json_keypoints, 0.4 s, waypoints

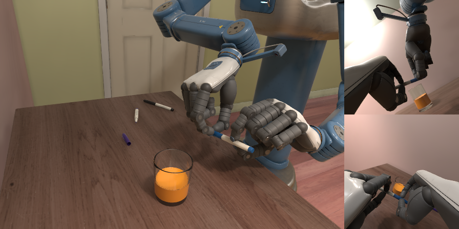R 646 392 99, 17 34 -93, 97 12 22, 0, tips 23 53 154, 26 77 157, 9 64 88, -14 61 79, -31 60 72. L 640 456 114, 93 -13 -34, -34 2 -94, 0, tips 23 -52 155, 26 -76 158, 9 -64 89, -14 -61 80, -31 -60 72. Camera 983 772 394, -46 -77 -44, -87 49 6
{"right": {"points": [625.9, 351.5, 209.6, 636.4, 390.9, 96.3, 655.8, 393.3, 100.7], "thumb": [23.0, 53.1, 154.4], "index": [26.0, 77.4, 157.4], "middle": [9.1, 64.1, 88.4], "ring": [-14.1, 61.3, 79.4], "little": [-31.2, 59.6, 71.8]}, "left": {"points": [528.5, 472.0, 154.9, 636.6, 456.2, 104.2, 643.5, 455.7, 123.0], "thumb": [22.6, -52.0, 154.6], "index": [26.1, -76.0, 157.9], "middle": [9.1, -64.1, 89.1], "ring": [-14.2, -61.0, 79.8], "little": [-31.3, -59.5, 72.4]}}

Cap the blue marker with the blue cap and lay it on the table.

{"right": {"points": [623.6, 361.8, 211.2, 633.7, 401.2, 97.9, 653.1, 403.3, 102.1], "thumb": [29.2, 71.5, 145.6], "index": [30.7, 56.7, 142.9], "middle": [9.1, 64.4, 87.8], "ring": [-14.3, 61.5, 79.3], "little": [-31.1, 60.2, 71.0]}, "left": {"points": [529.2, 467.3, 155.4, 637.2, 451.7, 104.4, 644.1, 451.3, 123.2], "thumb": [29.9, -73.0, 143.6], "index": [30.8, -55.9, 144.9], "middle": [9.0, -64.2, 89.1], "ring": [-14.9, -61.0, 79.2], "little": [-30.3, -59.0, 73.0]}}
